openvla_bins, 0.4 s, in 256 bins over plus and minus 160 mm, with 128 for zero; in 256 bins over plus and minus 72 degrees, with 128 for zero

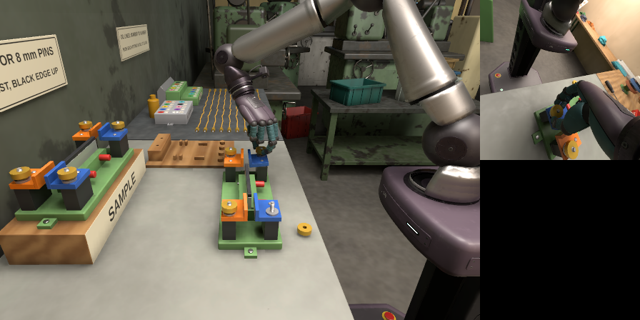R 56 -34 772, -1 90 44, 65 34 -68, 23, tips 15 27 124, 24 65 125, 6 65 125, -10 40 65, -22 39 58. Base. Camera 408, 1 -90 -44

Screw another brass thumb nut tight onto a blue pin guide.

129 128 128 128 171 149 20 128 130 127 128 126 127 128 126 127 128 128 126 128 129 126 128 128 128
